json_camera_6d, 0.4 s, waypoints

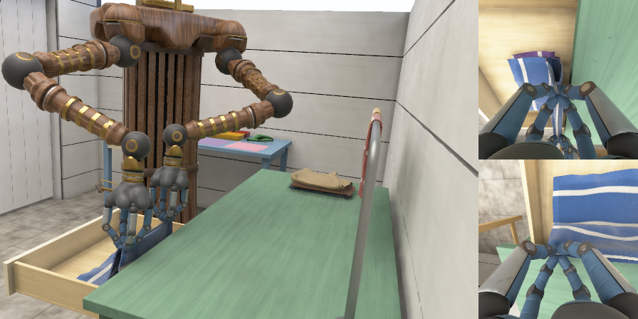R -327 240 1084, -13 99 5, 89 9 45, 10, tips 0 -15 177, 13 -3 177, -3 14 177, -14 3 178. L -252 199 1294, -12 99 6, 89 9 45, 4, tips 0 15 177, 14 -4 176, 1 -9 174, -9 2 174. Base. Camera 1343, 7 -97 -22
{"right": {"position": [-0.327, 0.240, 1.084], "rotation": [-0.443, -0.105, 0.890, 0.887, 0.088, 0.452], "gripper": 0.010, "thumb": [0.000, -0.015, 0.177], "index": [0.013, -0.003, 0.177], "middle": [-0.003, 0.014, 0.177], "ring": [-0.014, 0.003, 0.178]}, "left": {"position": [-0.252, 0.199, 1.294], "rotation": [-0.443, -0.106, 0.891, 0.888, 0.087, 0.452], "gripper": 0.004, "thumb": [0.000, 0.015, 0.177], "index": [0.014, -0.004, 0.176], "middle": [0.001, -0.009, 0.174], "ring": [-0.009, 0.002, 0.174]}, "base": [0.000, 0.000, 0.000]}

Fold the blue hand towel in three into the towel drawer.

{"right": {"position": [-0.348, 0.246, 1.092], "rotation": [-0.437, -0.068, 0.897, 0.896, 0.052, 0.441], "gripper": 0.000, "thumb": [0.000, -0.008, 0.173], "index": [0.003, 0.000, 0.171], "middle": [0.001, 0.003, 0.171], "ring": [-0.003, 0.000, 0.170]}, "left": {"position": [-0.273, 0.204, 1.303], "rotation": [-0.438, -0.067, 0.897, 0.896, 0.055, 0.441], "gripper": 0.000, "thumb": [0.000, 0.008, 0.174], "index": [0.004, 0.000, 0.171], "middle": [0.000, -0.004, 0.171], "ring": [-0.004, 0.000, 0.171]}, "base": [0.000, 0.000, 0.000]}
